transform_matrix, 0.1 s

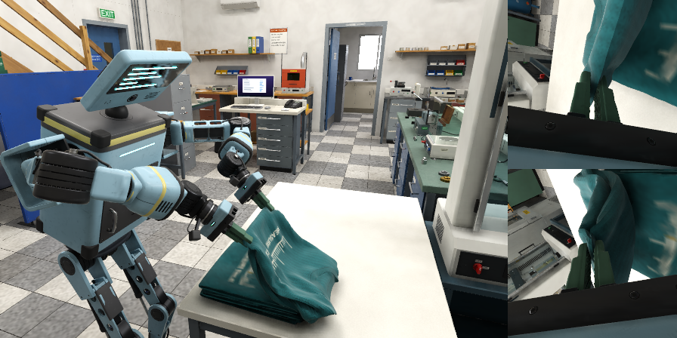R 567 -105 220, 76 22 -61, -62 -1 -78, 6. L 563 103 220, 76 -20 -61, -63 -1 -78, 7. Base. Camera 868 -827 696, -34 88 -32, 93 35 -1
right matrix: 0.174 -0.625 0.761 0.567 -0.976 -0.008 0.217 -0.105 -0.129 -0.781 -0.612 0.220; gripper: 0.006
left matrix: -0.150 -0.627 0.764 0.563 -0.979 -0.011 -0.201 0.103 0.135 -0.779 -0.613 0.220; gripper: 0.007
base: 0.000 0.000 0.000

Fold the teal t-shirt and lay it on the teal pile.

right matrix: 0.167 -0.618 0.768 0.552 -0.979 -0.010 0.205 -0.106 -0.119 -0.786 -0.606 0.204; gripper: 0.000
left matrix: -0.144 -0.621 0.771 0.548 -0.982 -0.009 -0.191 0.103 0.125 -0.784 -0.608 0.204; gripper: 0.000
